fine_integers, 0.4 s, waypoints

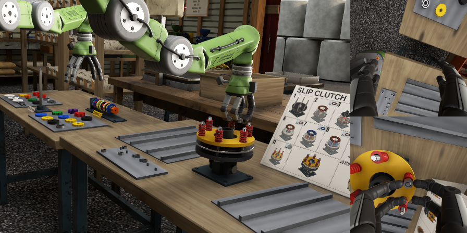R 625 -339 976, 0 0 -100, 99 -13 0, 18, tips 18 -18 131, 18 17 131, -18 13 130, -18 -14 129. L 645 348 1035, 0 0 -100, 100 -3 0, 126, tips 19 74 147, 18 -74 147, -18 -74 146, -18 74 147. Base. Camera -482 -799 1250, 83 52 -22, 54 -84 6
62536,-33892,97613,-23630,-20663,-16,1807,1805,-1755,13082,1842,1652,13094,-1842,1317,13000,-1842,-1353,12922,64511,34767,103514,-22532,-21891,37,12610,1855,7355,14680,1842,-7411,14684,-1842,-7443,14636,-1842,7405,14671,0,0,0

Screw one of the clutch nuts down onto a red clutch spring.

64099,-33365,97613,-12286,-28906,-28,2505,1805,-2037,13078,1842,1956,13096,-1842,1907,13101,-1842,-1903,13021,64527,34820,103472,-22535,-21892,41,12610,1830,7284,14756,1842,-7343,14697,-1842,-7544,14638,-1842,7558,14605,64,33,1
